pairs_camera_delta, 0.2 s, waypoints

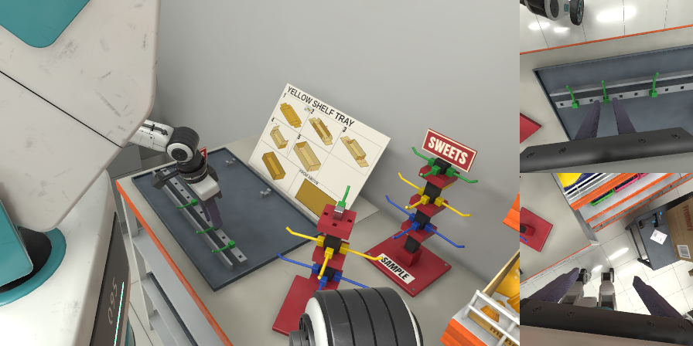R 53 316 400, -4 81 58, -1 58 -81, 128. L -122 120 1031, 17 71 69, -58 -49 65, 30. Base. Camera 763, 4 -81 -58

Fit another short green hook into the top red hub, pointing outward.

R: position x=+0 y=+0 z=+0 | L: position x=+0 y=+13 z=+9 | base forward=+0 left=+0 turn_left=+0.0
